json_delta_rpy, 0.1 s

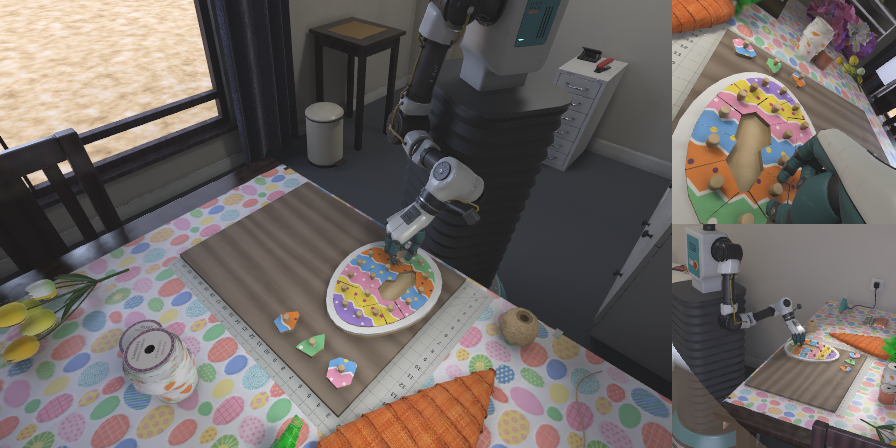R 311 -383 50, 0 -1 -100, 15 -99 1, 10, tips 15 29 125, 16 64 126, 6 44 71, -10 40 63, -22 40 57. Base. Camera 863 -705 723, -71 21 -67, 27 96 0

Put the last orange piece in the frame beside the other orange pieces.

{"arm": {"position": {"x": -0.2, "y": -0.5, "z": 2.8}, "grip": 0.13, "middle": {"middle_x": 0.0, "middle_y": 0.0, "middle_z": 0.9}}}
